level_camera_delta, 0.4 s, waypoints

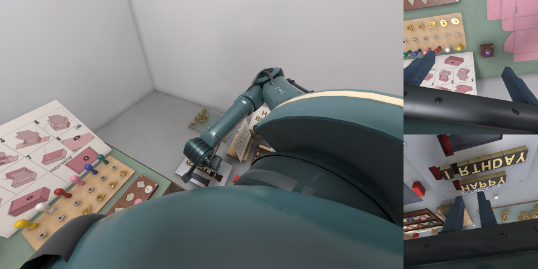R 30 493 278, 19 91 36, -88 0 47, 23. L -561 192 -31, 0 100 0, -75 0 -66, 110. Base. Head -41 49. Camera 592, 0 76 66, 100 0 0

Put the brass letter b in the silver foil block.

R488495515500500500500 L500500500 B500500500
